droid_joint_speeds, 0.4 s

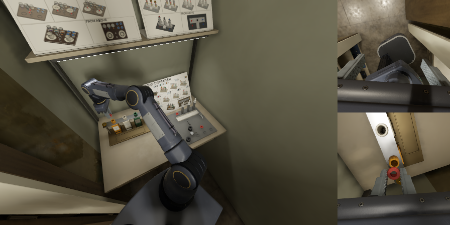R joints -6 63 14 42 -33 82 145, 651 -124 208, 0 0 -100, -81 59 0, 24. L joints 6 -33 -12 112 -26 94 35, 169 386 390, 0 0 -100, 82 -57 0, 110. Torso joints 587. Base. Head -45 48. Camera 27 -55 779, 47 -47 -75, -71 -70 0

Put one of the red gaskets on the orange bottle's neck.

[0.05, 0.06, -0.04, 0.14, 0.00, -0.20, 0.03, 1.00, 0.00, 0.00, 0.00, 0.00, 0.00, 0.00, 0.00, 0.00, 0.000, 0.000, 0.000, 0.000, 0.00, 0.00]
